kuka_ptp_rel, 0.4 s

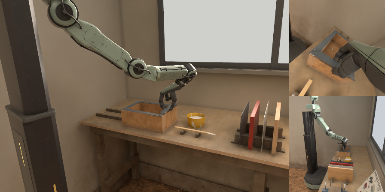R joints 18 44 43 32 -109 -118, 634 -88 130, -5 1 -100, -26 97 3, 26, tips 19 34 148, 30 79 149, 8 79 149, -14 52 67. Torso joints 784. Base. Camera -381 -963 580, 66 70 -27, 72 -69 -6

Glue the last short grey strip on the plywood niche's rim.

PTP_REL {A1 -0.07, A2 1.14, A3 -4.15, A4 -0.66, A5 2.32, A6 -2.06}
GRIP(11.2)
